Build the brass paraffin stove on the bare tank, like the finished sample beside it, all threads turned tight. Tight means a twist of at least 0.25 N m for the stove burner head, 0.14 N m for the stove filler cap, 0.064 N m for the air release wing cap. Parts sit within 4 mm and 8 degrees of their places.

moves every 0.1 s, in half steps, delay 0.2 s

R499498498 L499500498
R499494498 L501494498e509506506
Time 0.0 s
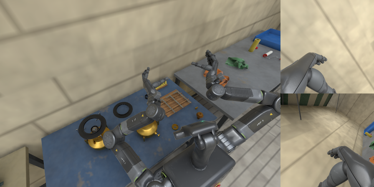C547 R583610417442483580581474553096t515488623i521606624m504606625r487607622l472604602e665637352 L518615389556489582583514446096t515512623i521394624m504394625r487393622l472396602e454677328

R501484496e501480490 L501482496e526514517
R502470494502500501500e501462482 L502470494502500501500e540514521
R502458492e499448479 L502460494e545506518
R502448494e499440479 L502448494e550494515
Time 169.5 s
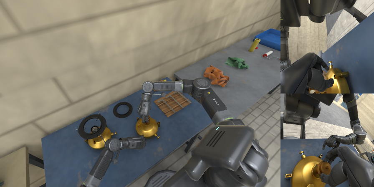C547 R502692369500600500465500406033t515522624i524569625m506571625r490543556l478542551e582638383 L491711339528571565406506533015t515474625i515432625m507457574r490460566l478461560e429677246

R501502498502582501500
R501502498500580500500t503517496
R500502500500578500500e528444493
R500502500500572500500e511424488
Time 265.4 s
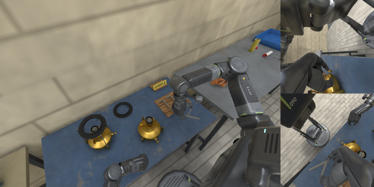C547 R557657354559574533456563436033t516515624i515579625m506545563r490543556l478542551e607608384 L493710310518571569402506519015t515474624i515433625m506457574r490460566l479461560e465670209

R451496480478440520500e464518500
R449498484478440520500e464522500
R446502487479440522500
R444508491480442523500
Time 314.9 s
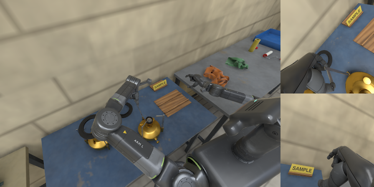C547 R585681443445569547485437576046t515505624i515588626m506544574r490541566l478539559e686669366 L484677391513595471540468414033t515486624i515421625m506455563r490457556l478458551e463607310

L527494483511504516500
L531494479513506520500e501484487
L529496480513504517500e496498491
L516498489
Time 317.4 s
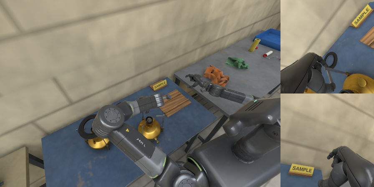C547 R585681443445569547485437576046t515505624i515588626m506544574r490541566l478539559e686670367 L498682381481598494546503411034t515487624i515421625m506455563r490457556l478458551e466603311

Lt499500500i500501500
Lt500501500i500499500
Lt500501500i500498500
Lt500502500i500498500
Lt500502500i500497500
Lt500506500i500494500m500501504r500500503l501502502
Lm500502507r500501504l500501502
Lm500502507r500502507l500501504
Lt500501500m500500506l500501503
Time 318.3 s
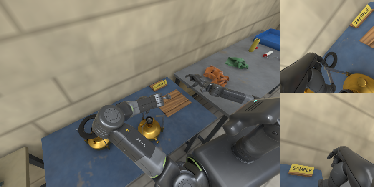C547 R585681443445569547485437576046t515505624i515588626m506544574r490541566l478539559e686670366 L498682381482598494546503411040t515491624i515416625m506455564r490457556l478458551e466603311

Lm500500505r500499504l501502504
Lr500500502l501502503
L500498500r500500502l501501504
L500496500l501500502
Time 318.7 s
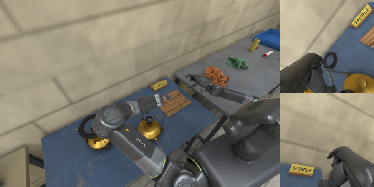C547 R585681443445569547485437576046t515505624i515588626m506544574r490541566l478539559e686670366 L498682381482598494546503411045t515495624i515413625m506456572r490459563l478460556e466603311

L501488498r500501501
L503476499r500501501l500500501
L504460500
L504446500
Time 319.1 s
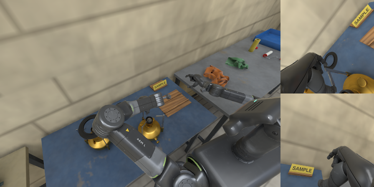C547 R585681443445569547485437576046t515505624i515588626m506544574r490541566l478539559e686670366 L498682382482598494546503411045t515494624i515413625m506457574r490459565l479461559e466603311

L504444500
L504454500
L503470499
hold
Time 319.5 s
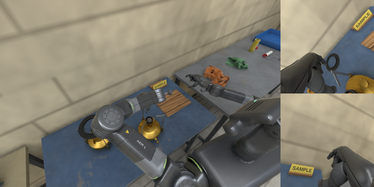C547 R585681443445569547485437576046t515505624i515588626m506544574r490541566l478539559e686670366 L499672382482598494545503411045t515494624i515413625m506457574r490460566l479461560e467599308

hold
hold
hold
hold
hold
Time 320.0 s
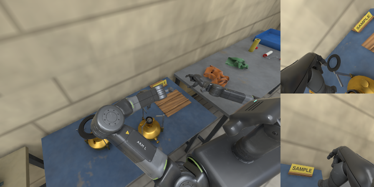C547 R585681443445569547485437576046t515505624i515588626m506544574r490541566l478539559e686670366 L499668382481598494546503411045t515494624i515413625m506457574r490460566l479461560e468597307

hold
Li501499500m500500501
Lt500504501i502494501m499499512
Lt500511501i505490501m499486535
Lt500515499i506488500m499463547
Lt501513498i507488498m501442537
Lm501455517
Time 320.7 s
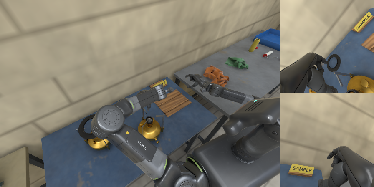C547 R585681443445569547485437576046t515505624i515588626m506544574r490541566l478539559e686670366 L499668382481598494546503411066t515505625i519402626m505445609r490460566l479461560e468597307

Lm501472502
Lm501488499
Lt500501500
hold
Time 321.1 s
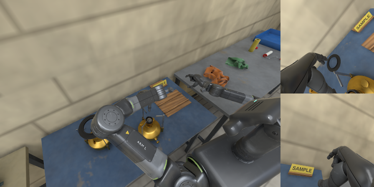C547 R585681443445569547485437576046t515505624i515588626m506544574r490541566l478539559e686670366 L499668382481598494546503411096t515512623i524394624m506396625r490460566l479461560e468597307

hold
hold
L500498500
L502498508501502498500
L506498520504506498500
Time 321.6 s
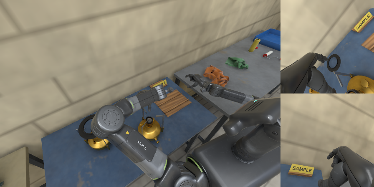C547 R585681443445569547485437576046t515505624i515588626m506544574r490541566l478539559e686670366 L499668382481598494546503411096t515512623i524394624m507393625r490460566l479461560e468597307

L511498535505510496500e495522516
L513496548506512494500e493536524
L513494562509514494500e489548529
L511496570510514492500e490556531
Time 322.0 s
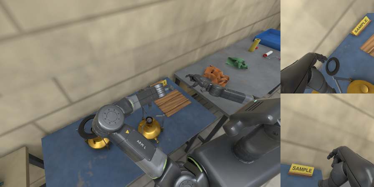C547 R585681443445569547485437576046t515505624i515588626m506544574r490541566l478539559e686670366 L501668388483599497541504409096t515512623i524394624m507393625r490460566l479461560e467599309

L506498579512514491500e489568533
L495500581513512490500e490576531
L483504581513510490500e489584526
L465514577512508491500e493592526
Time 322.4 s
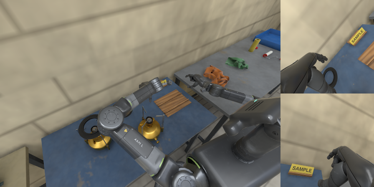C547 R585681443445569547485437576046t515505624i515588626m506544574r490541566l478539559e686670366 L503667406490599506531509405096t515512623i524394624m507393625r490460566l479461560e465615317

L448528574511504490500e493598519
L428542564508498491500e495604511
L413558550507494493500e499604506
L401576535503490495500e501600498
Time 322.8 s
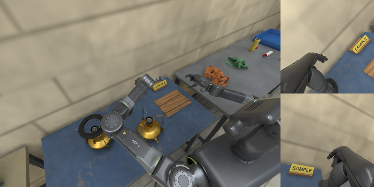C547 R585681443445569547485437576046t515505624i515588626m506544574r490541566l478539559e686670367 L496671420497599512529513405096t515512623i524394624m507393625r490460566l479461560e464629321

L394588519499488497500e504592493
L394602501494486499500e506590487
L398608487492486498500e506582483
L408608474491488499500e507572481
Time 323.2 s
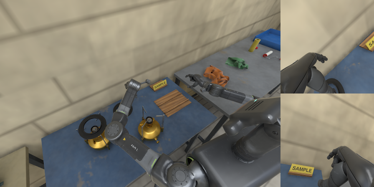C547 R585681443445569547485437576046t515505624i515588626m506544574r490541566l478539559e686669366 L475688426500599512536511407096t515512623i524394624m507393625r490460566l479461560e465649321

L419598467490488501500e507560481
L433588464490490501500e507550481
L450572467491492499500e507540485
L466548475494494501500e505526489
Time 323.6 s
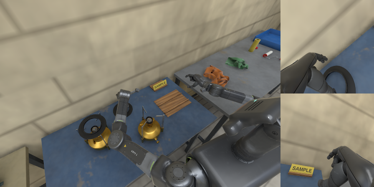C547 R585681443445569547485437576046t515505624i515588626m506544574r490541566l478539559e686669366 L457709421500600505544504410096t515512623i524394624m507393625r490460566l479461560e466664318

L483526485
L494508494499500502500
hold
hold
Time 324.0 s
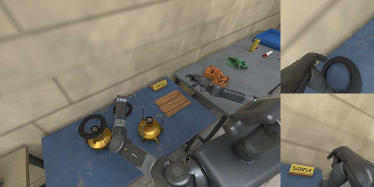C547 R585681443445569547485437576046t515505624i515588626m506544574r490541566l478539559e686669366 L450719416500600501547501412096t515512623i524394624m507393625r490460566l479461560e467671315

hold
hold
hold
L503498499
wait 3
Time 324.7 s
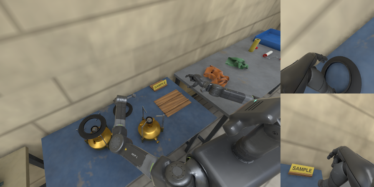C547 R585681443445569547485437576046t515505624i515588626m506544574r490541566l478539559e686669366 L451719416499600501547501412096t515512623i524394624m507393625r490460566l479461560e467670316

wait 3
L498508499t500493501i500509501m500506500
L498520499t500487501i500515501m500511500
L500536500t500485501m500512500
L499542502i500505500m500511500
L497542501i500502500m500505500
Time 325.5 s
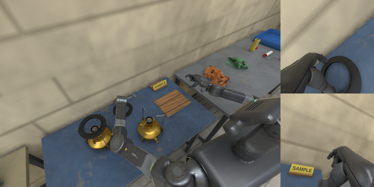C547 R585681443445569547485437576046t515505624i515588626m506544574r490541566l478539559e686669366 L450721416499600501547501412091t515507624i524403625m507399625r490460566l479461560e468671316

L500532500501498498500t499484499i500518500m500514501
L501522498t499489498i500514500m500514500
L499514497500500500500t500509499i500492500m500494500
Lt500521499i500479500m500482499
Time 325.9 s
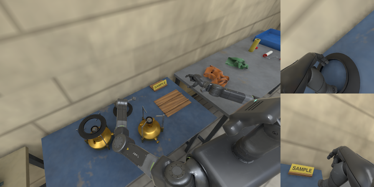C547 R585681443445569547485437576046t515505624i515588626m506544574r490541566l478539559e686669366 L450729417500600501547501412058t515489625i524418626m507414626r490460566l479461560e470674317

Lt500524498i500476498m500476499
Lt500517497i500487498m500483499
Lt501520496i500490498m499482499
Lt501523494i500489497m499480498
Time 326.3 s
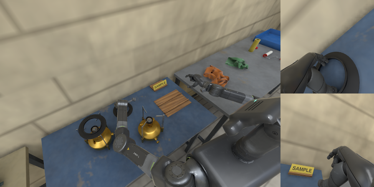C547 R585681443445569547485437576046t515505624i515588626m506544574r490541566l478539559e686669366 L450731417500600501547501412076t515497626i524404626m507408626r490460566l479461560e471675317

Lt501527493i500489497m499479497
Lt501530490i500487496m499477496
L500502500t501532490i501486495m499475495
Lt502534489i501485494m499474494
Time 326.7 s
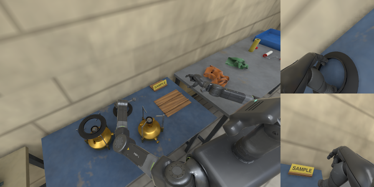C547 R585681443445569547485437576046t515505624i515588626m506544574r490541566l478539559e686669366 L450730417500600501547501412076t515494626i523401626m506404627r490460566l479461560e471675317

Lt501535489m500472493
Lt502537488i501484493m499470492
Lt503540486i502482492m499468491
Lt502542485i502481492m499467491
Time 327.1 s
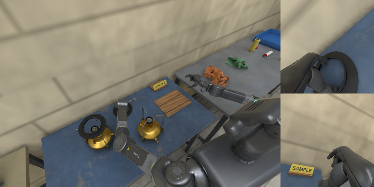C547 R585681443445569547485437576046t515505624i515588626m506544574r490541566l478539559e686669366 L450731417500600501547501412077t515494626i523401626m506404627r490460566l479461560e471675317

Lt503544482i502480491m499465489
Lt503546480i502479491m499463489
Lt502549478i502479490m499463487
Li502478490m498461487
